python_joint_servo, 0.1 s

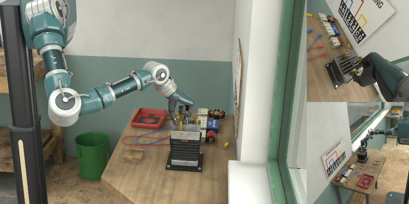R joints 18 42 -27 110 41 -68 8, 515 -168 180, -1 -1 -100, 90 44 -1, 7, tips 15 31 124, 16 63 125, 6 44 64, -10 42 57, -22 41 51. Torso joints 876. Base. Camera 474 -1678 829, -3 93 -36, 100 4 0
arm.servo_j([0.318, 0.729, -0.466, 1.917, 0.718, -1.181, 0.139])
arm.gripper.move(0.007)
arm.move_thumb(0.015, 0.031, 0.124)
arm.move_index(0.016, 0.063, 0.125)
arm.move_middle(0.006, 0.044, 0.064)
arm.move_ring(-0.010, 0.042, 0.057)
arm.move_little(-0.022, 0.041, 0.051)
torso.move(0.876)
base.move(0.000, 0.000, 0.000)

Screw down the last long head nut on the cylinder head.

arm.servo_j([0.448, 0.796, -0.548, 1.753, 1.178, -1.140, -0.476])
arm.gripper.move(0.008)
arm.move_thumb(0.015, 0.030, 0.124)
arm.move_middle(0.006, 0.042, 0.067)
arm.move_ring(-0.009, 0.040, 0.059)
arm.move_little(-0.022, 0.041, 0.052)
